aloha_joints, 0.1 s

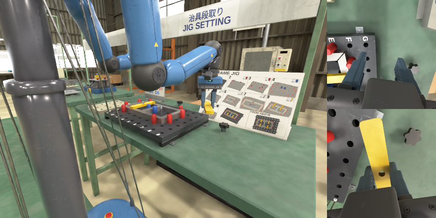R joints 5 -1 112 -1 -111 -40, 416 -250 130, 0 -1 -100, 56 -83 0, 30. L joints 3 17 97 -1 -109 75, 548 243 180, 10 3 -99, 98 -20 9, 54. Torso joints 796. Base. Camera -187 -556 306, 69 66 -29, 69 -73 0
[0.048, 0.299, 1.701, -0.026, -1.902, 1.315, 0.57, 0.095, -0.026, 1.958, -0.010, -1.935, -0.692, 0.32, 0.796, 0.000, 0.000, 0.000]

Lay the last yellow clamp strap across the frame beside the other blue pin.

[-0.034, 0.433, 1.532, -0.034, -1.884, 1.587, 0.57, -0.082, -0.065, 2.002, 0.001, -1.941, -0.354, 0.00, 0.796, 0.000, 0.000, 0.000]
